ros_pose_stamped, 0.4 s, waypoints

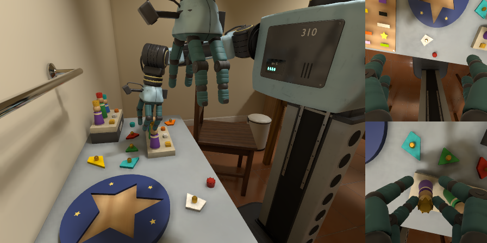R 467 -209 118, 17 2 -98, 10 -99 0, 34, tips 19 -25 131, 19 25 131, -19 17 133, -19 -19 133. L 432 58 296, 0 0 -100, 0 -100 0, 112, tips 19 66 131, 19 -66 131, -19 -66 131, -19 66 131. Base. Camera 580 350 368, -37 -84 -39, -92 39 2
right_pose: {position: {x: 0.4667, y: -0.2094, z: 0.1180}, orientation: {x: -0.995, y: -0.052, z: -0.087, w: 0.005}}
right_gripper: {position: 0.0342}
right_thumb: {thumb_x: 0.0186, thumb_y: -0.0251, thumb_z: 0.1311}
right_index: {index_x: 0.0186, index_y: 0.0253, index_z: 0.1309}
right_middle: {middle_x: -0.0186, middle_y: 0.0168, middle_z: 0.1329}
right_ring: {ring_x: -0.0186, ring_y: -0.0193, ring_z: 0.1334}
left_pose: {position: {x: 0.4324, y: 0.0581, z: 0.2964}, orientation: {x: -1.000, y: 0.000, z: 0.001, w: 0.001}}
left_gripper: {position: 0.1117}
left_thumb: {thumb_x: 0.0186, thumb_y: 0.0661, thumb_z: 0.1310}
left_index: {index_x: 0.0186, index_y: -0.0661, index_z: 0.1311}
left_middle: {middle_x: -0.0186, middle_y: -0.0661, middle_z: 0.1310}
left_ring: {ring_x: -0.0186, ring_y: 0.0661, ring_z: 0.1310}
base: {forward: 0.0000, left: 0.0000, turn_left: 0.000}

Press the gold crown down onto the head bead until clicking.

right_pose: {position: {x: 0.4667, y: -0.2100, z: 0.1234}, orientation: {x: -0.995, y: -0.052, z: -0.087, w: 0.005}}
right_gripper: {position: 0.0335}
right_thumb: {thumb_x: 0.0186, thumb_y: -0.0250, thumb_z: 0.1311}
right_index: {index_x: 0.0186, index_y: 0.0246, index_z: 0.1309}
right_middle: {middle_x: -0.0186, middle_y: 0.0126, middle_z: 0.1317}
right_ring: {ring_x: -0.0186, ring_y: -0.0153, ring_z: 0.1330}
left_pose: {position: {x: 0.4324, y: 0.0580, z: 0.2964}, orientation: {x: -1.000, y: 0.000, z: 0.000, w: 0.000}}
base: {forward: -0.0001, left: 0.0002, turn_left: 0.000}
